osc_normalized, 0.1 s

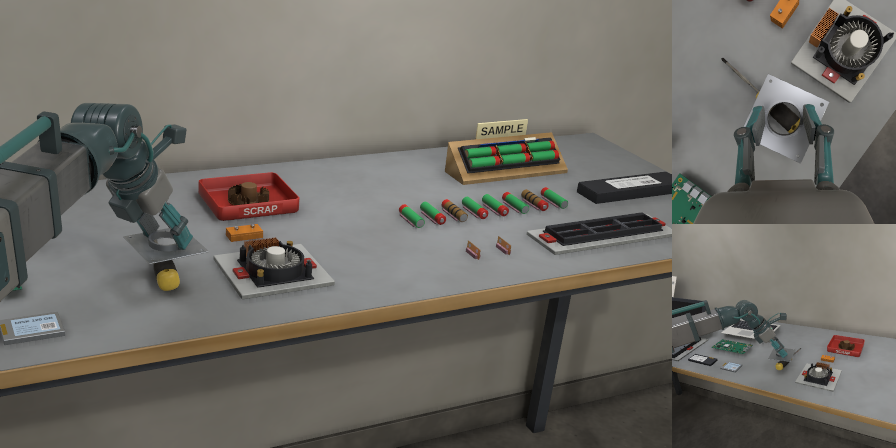R 520 534 882, 42 34 -84, 60 -80 -2, 49. Camera 193 -714 1501, 39 82 -42, 91 -40 7

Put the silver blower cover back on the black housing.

[0.156, -0.021, -0.001, -0.004, -0.003, -0.036, 0.14]
